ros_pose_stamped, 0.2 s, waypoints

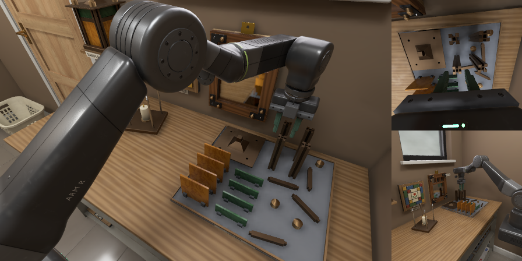R 722 -304 189, 0 0 -100, -1 -100 0, 38. Base. Camera 196 -311 596, 64 39 -66, 50 -87 -3
pose: {position: {x: 0.7220, y: -0.3035, z: 0.1888}, orientation: {x: -1.000, y: 0.007, z: 0.000, w: 0.001}}
gripper: {position: 0.0383}
base: {forward: 0.0000, left: 0.0000, turn_left: 0.000}

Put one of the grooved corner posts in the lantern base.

pose: {position: {x: 0.7217, y: -0.3039, z: 0.1657}, orientation: {x: -1.000, y: 0.002, z: 0.000, w: 0.002}}
base: {forward: -0.0002, left: 0.0000, turn_left: 0.000}
